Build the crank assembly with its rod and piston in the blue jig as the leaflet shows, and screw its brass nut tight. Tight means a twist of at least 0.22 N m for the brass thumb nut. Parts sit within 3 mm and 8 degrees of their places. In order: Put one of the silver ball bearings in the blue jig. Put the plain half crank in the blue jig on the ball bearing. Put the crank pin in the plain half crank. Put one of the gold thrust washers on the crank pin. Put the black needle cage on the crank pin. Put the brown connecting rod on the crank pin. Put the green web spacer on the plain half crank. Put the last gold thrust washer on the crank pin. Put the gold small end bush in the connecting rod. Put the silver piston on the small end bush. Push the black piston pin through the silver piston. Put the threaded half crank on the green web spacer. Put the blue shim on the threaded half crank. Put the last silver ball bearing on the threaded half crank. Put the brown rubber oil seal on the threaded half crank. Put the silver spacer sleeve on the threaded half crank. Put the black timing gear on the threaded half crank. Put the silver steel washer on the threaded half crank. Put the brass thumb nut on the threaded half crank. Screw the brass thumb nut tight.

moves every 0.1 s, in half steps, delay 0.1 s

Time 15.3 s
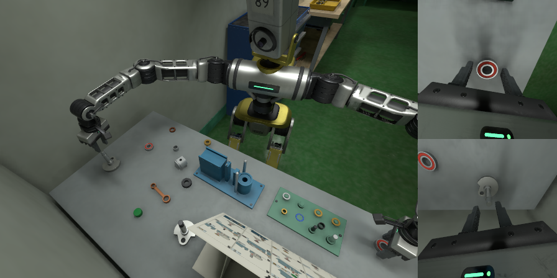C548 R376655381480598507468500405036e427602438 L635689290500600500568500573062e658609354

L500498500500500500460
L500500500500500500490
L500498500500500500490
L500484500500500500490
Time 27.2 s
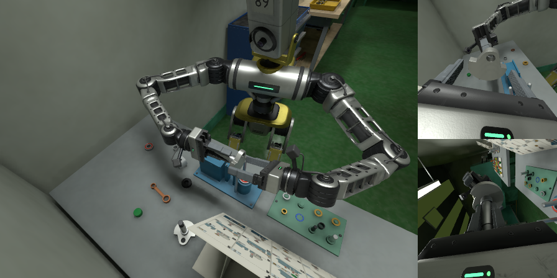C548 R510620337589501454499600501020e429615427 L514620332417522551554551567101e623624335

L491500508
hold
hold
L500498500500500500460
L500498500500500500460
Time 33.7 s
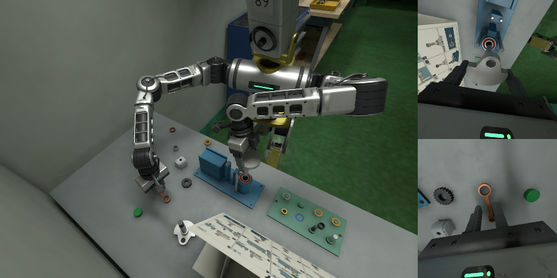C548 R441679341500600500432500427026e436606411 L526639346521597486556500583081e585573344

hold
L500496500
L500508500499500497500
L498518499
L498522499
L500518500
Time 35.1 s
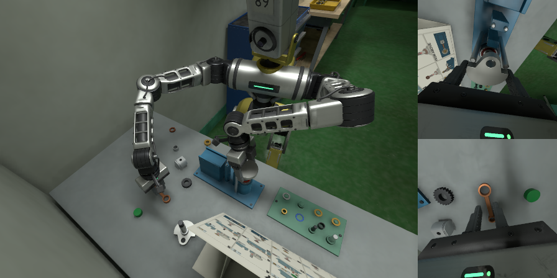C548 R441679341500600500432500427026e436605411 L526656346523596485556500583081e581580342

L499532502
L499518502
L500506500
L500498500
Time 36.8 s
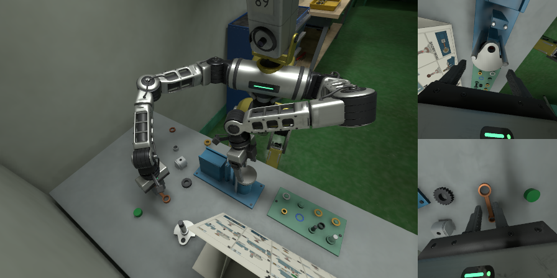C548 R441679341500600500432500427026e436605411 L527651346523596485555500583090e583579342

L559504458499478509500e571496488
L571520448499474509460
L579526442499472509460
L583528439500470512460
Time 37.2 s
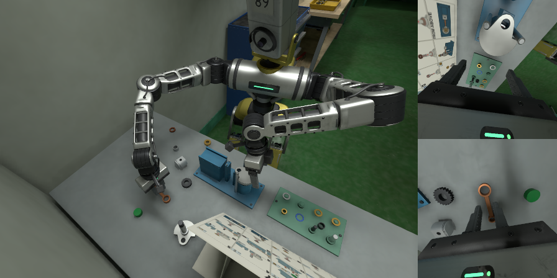C548 R441679341500600500432500427026e436606411 L538651337519597488542503591076e597578339

L583528439500470512482
L583528439500468512500
L583528439501468510500e585522509
L583528439502470508500
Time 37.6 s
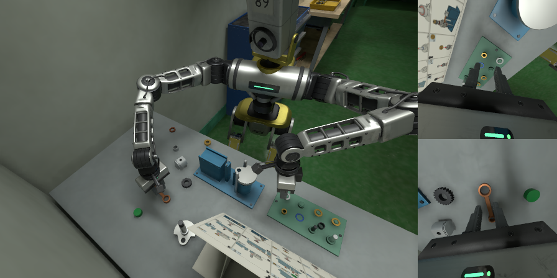C548 R441679341500600500432500427026e436606411 L556657324513599492520505598032e618583338

L584526438502470508500
L584528438502468508500
L583528439502468508500
L580526440502470508500
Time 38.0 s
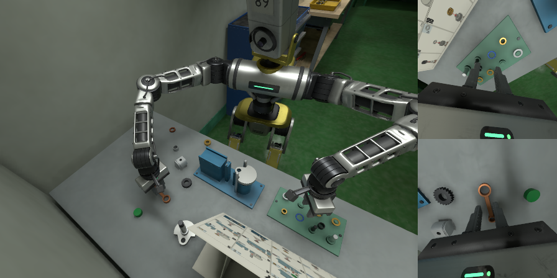C548 R441679341500600500432500427026e436605411 L574663311507600497497504600032e634590341

L578524441502470508500
L566520450502476508500
L547516467501484505500
L527508481499490502500
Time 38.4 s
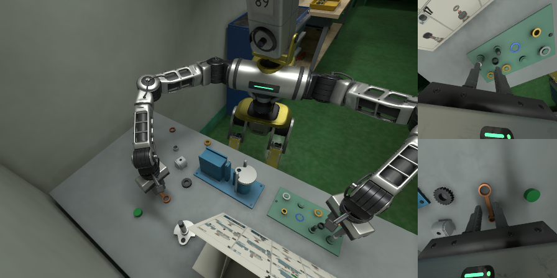C548 R441679341500600500432500427026e436605411 L590668298501600500476500597032e643596344

hold
L501500498
hold
hold
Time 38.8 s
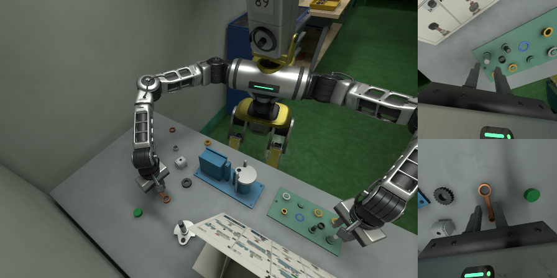C548 R441679341500600500432500427026e436605411 L594669296500600500471500596032e644597345

L500500500
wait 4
L500504500
hold
hold
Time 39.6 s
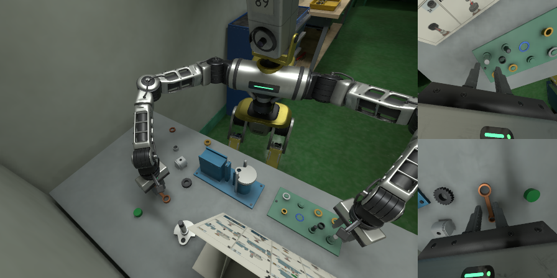C548 R441679341500600500432500427026e436605411 L594670296500600500471500596032e644597345

L499500497
hold
hold
L500510500
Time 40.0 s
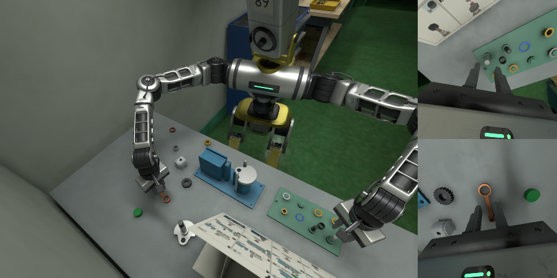C548 R441679341500600500432500427026e436605411 L594670296500600500471500596032e644597345

L498524499
L499540497
L501552498
L500548500
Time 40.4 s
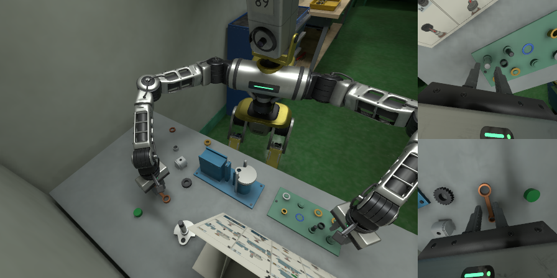C548 R441679341500600500432500427026e436605411 L594676295500600500471500596032e643599344

L500532500
L500514500
hold
hold
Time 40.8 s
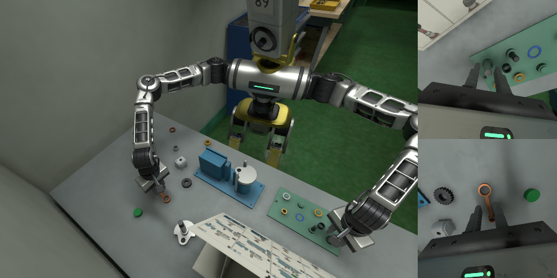C548 R441679341500600500432500427026e436605411 L594682295500600500471500596032e642601343

L500500500500500500468
hold
hold
hold
L500494500
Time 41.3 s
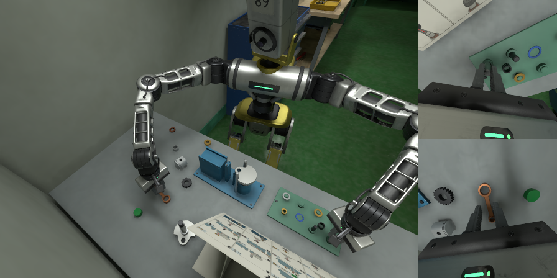C548 R441679341500600500432500427026e436605411 L594682295500600500471500596014e642602343

L500480500
L496466502
L492458507
L480458514502498501500
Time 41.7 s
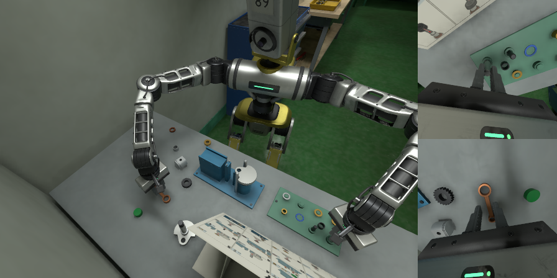C548 R441679341500600500432500427026e436605411 L593677296500600500471500596014e643600343

L462458527
L444460542500496500500
L428460553
L420462560500496500500
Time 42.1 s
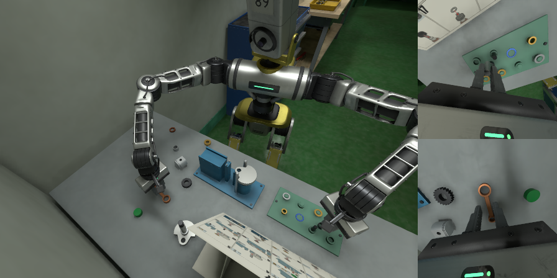C548 R441679341500600500432500427026e436605411 L584668303500600500469500595014e642597343

L416464562501494498500
L416464562502494501500e453470485
L416464562502494501500e446466485
L416466562e441468487
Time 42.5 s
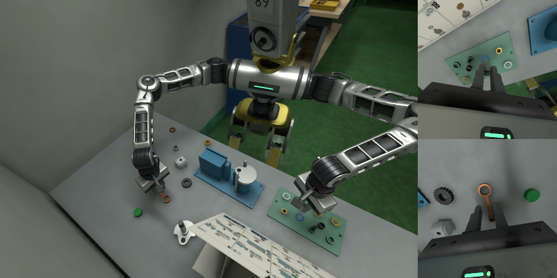C548 R441679341500600500432500427026e436605411 L566660316500600500466500594014e634591340

L416466562500496500500
L416466562500494500500
L416466562500494500500
L416470562500496500500
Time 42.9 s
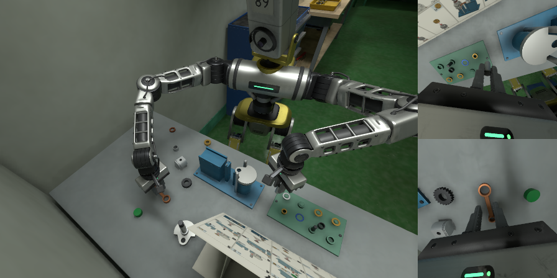C548 R441679341500600500432500427026e436605411 L548653329501600500462500592014e620585338

L415474564502496501500e420472503
L415482564502494501500
L416488562499494502500
L424494556499496502500
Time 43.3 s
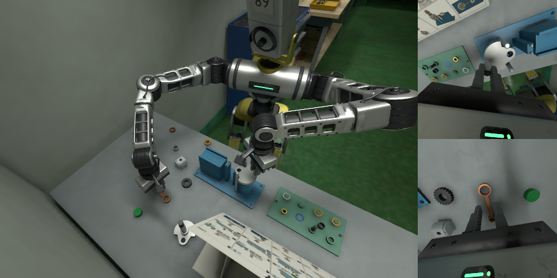C548 R441679341500600500432500427026e436605411 L530648343501600500458500591014e602579338

L445494540
L468496523502498501500
L487498511
L496500502
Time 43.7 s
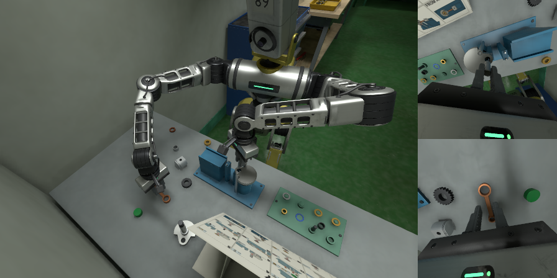C548 R441679341500600500432500427026e436605411 L519647351500600500457500590014e590578340

hold
hold
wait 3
L501512498498500499500
L502522497
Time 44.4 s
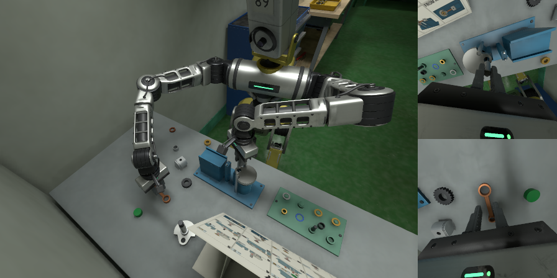C548 R441679341500600500432500427026e436605411 L519647351500600500457500590014e589578340

L501526498
L499522497
L500520500
L500518500
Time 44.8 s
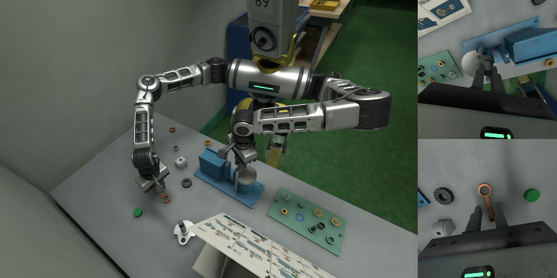C548 R441679341500600500432500427026e436605411 L519653350500600500457500590014e589580339

L500518500
L500516500
L500510500
hold
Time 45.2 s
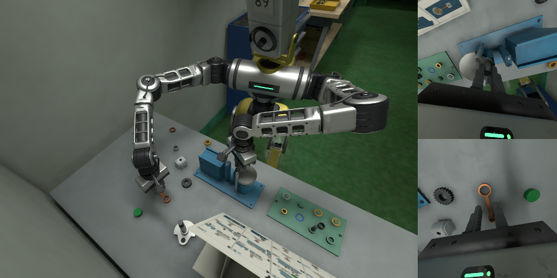C548 R441679341500600500432500427026e436605411 L519656350500600500457500590014e588582339

hold
L500500500500500500514
L500500500500500500508
hold
hold
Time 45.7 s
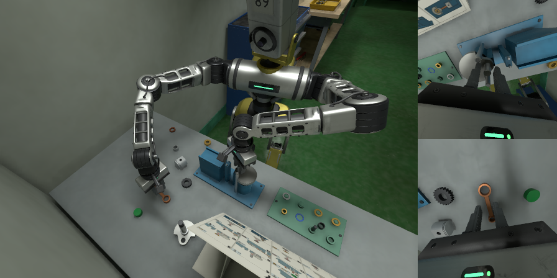C548 R441679341500600500432500427026e436605411 L519656350500600500457500590024e588582339

L500492500
L500480500
L501466498
L501458498
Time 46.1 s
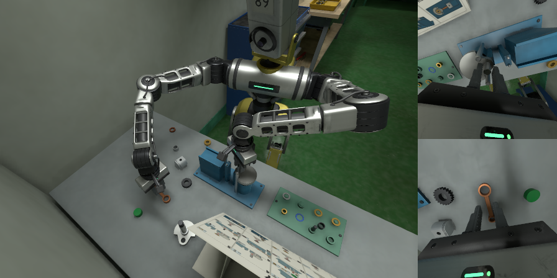C548 R441679341500600500432500427026e436605411 L519655350500600500457500590022e588581339

L510466494500498500500
L527486490500496500500e527486502
L546506480500494500523
L567522472500490500500
